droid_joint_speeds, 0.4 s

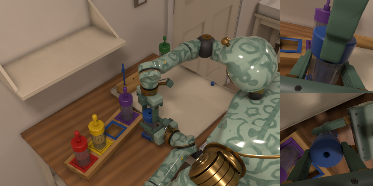R joints 102 12 -88 93 -125 112 152, 471 6 132, 0 1 -100, -96 29 0, 58. L joints 46 22 -83 121 -12 -97 -73, 481 3 83, 97 -19 -14, -19 -98 1, 54. Torso joints 264. Base. Camera -66 707 1017, 48 -58 -66, -79 -61 -4

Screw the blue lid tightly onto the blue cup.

[0.00, 0.00, 0.00, 0.00, 0.00, 0.00, 0.00, 0.34, 0.00, 0.00, 0.00, 0.01, 0.00, 0.00, 0.00, 0.60, 0.000, 0.000, 0.000, 0.000]
